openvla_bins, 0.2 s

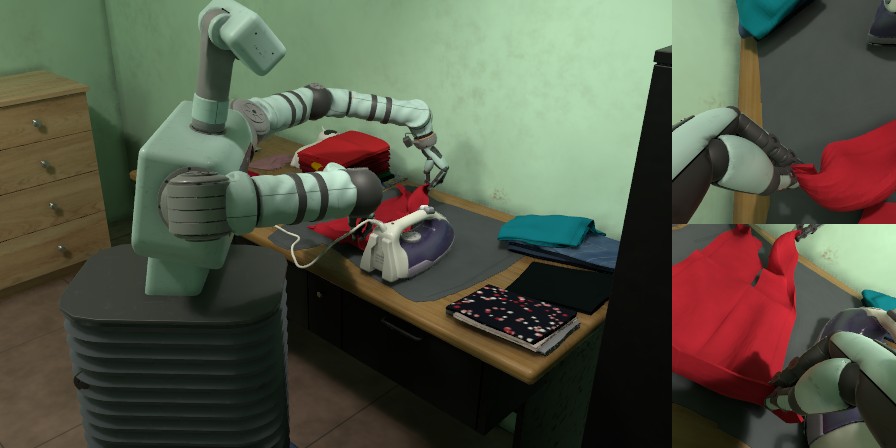R 50 31 1667, -15 82 55, 87 -15 46, 0, tips 12 36 105, 19 44 106, 4 40 105. L 260 -106 1888, -27 84 47, -94 -34 8, 0, tips 10 -35 105, 19 -42 106, 4 -37 103. Camera 788, -1 -91 -42

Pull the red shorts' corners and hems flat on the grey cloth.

128 128 128 128 128 128 0 128 128 128 128 128 128 128 128 128 130 127 128 126 115 117 0 128 128 128 128 128 128 128 128 128
